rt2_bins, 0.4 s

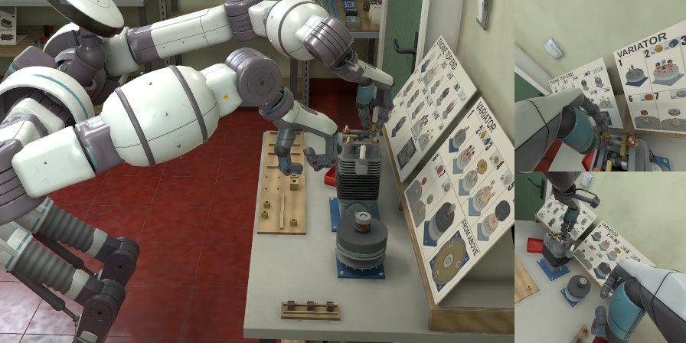R 719 -443 287, 0 0 -100, 94 35 0, 9, tips 24 37 133, 26 79 135, 9 54 93. L 880 -111 244, 5 3 -100, -82 -57 -6, 0, tips 11 -47 153, 35 -67 154, 9 -55 88. Base. Camera 686 -1513 896, -5 87 -49, 100 5 -1

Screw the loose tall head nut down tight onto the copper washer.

0 128 128 128 128 128 128 236 128 128 128 128 128 128 128 128 128 128 128 128 128 128 128 250 128 138 129 127 119 129 128 128 128 128 128 128
